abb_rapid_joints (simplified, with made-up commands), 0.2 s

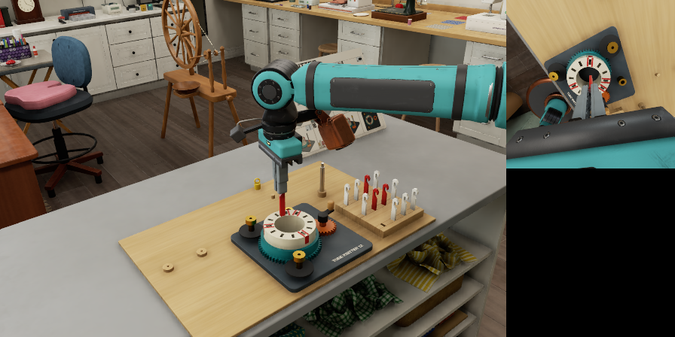R joints -28 -2 94 0 88 134, 568 274 177, 0 0 -100, 96 -27 0, 4. Camera -82 839 674, 71 -54 -46, -62 -78 -5
MoveAbsJ [-28.4,-2.0,93.9,0.0,88.0,133.9], v10, fine, tool0;
g_MoveTo 4.0;

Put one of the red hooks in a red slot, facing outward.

MoveAbsJ [-29.8,0.3,92.1,0.0,87.6,149.8], v150, fine, tool0;
g_MoveTo 0.0;
